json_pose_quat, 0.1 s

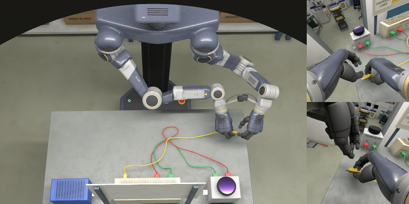R 383 371 73, 12 42 -90, 99 -11 8, 8, tips 15 33 124, 23 56 125, 6 56 126, -10 41 57, -22 41 51. L 399 401 148, 0 -37 -93, -100 0 0, 21, tips 15 -29 124, 24 -65 125, 6 -65 125, -10 -40 66, -22 -39 60. Base. Camera 1004 -3 1866, -40 0 -92, -1 100 0
{"right": {"position": [0.383, 0.371, 0.073], "rotation": [0.118, -0.720, -0.656, -0.193], "gripper": 0.008, "thumb": [0.015, 0.033, 0.124], "index": [0.023, 0.056, 0.125], "middle": [0.006, 0.056, 0.126], "ring": [-0.010, 0.041, 0.057], "little": [-0.022, 0.041, 0.051]}, "left": {"position": [0.399, 0.401, 0.148], "rotation": [0.135, 0.695, -0.694, 0.134], "gripper": 0.021, "thumb": [0.015, -0.029, 0.124], "index": [0.024, -0.065, 0.125], "middle": [0.006, -0.065, 0.125], "ring": [-0.010, -0.040, 0.066], "little": [-0.022, -0.039, 0.060]}, "base": [0.000, 0.000, 0.000]}

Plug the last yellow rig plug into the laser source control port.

{"right": {"position": [0.391, 0.335, 0.074], "rotation": [0.154, -0.742, -0.623, -0.194], "gripper": 0.000, "thumb": [0.016, 0.045, 0.121], "index": [0.023, 0.049, 0.123], "middle": [0.006, 0.050, 0.123], "ring": [-0.010, 0.042, 0.057], "little": [-0.021, 0.041, 0.051]}, "left": {"position": [0.399, 0.400, 0.148], "rotation": [0.135, 0.695, -0.694, 0.133], "thumb": [0.015, -0.029, 0.125], "little": [-0.021, -0.039, 0.059]}}
